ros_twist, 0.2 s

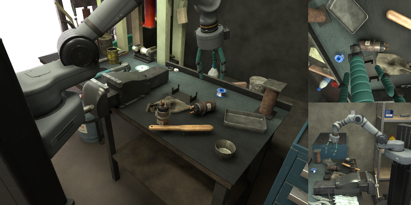R 559 -454 210, 20 -19 -96, -97 11 -23, 85. Base. Camera -309 -434 599, 81 23 -54, 26 -96 -1

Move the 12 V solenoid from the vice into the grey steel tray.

twist: {linear: {x: -0.019, y: 0.017, z: -0.074}, angular: {x: -0.12, y: 0.18, z: 0.64}}
gripper: {position: 0.112}
cmd_vel: {linear: {x: 0.000, y: 0.000}, angular: {z: 0.00}}
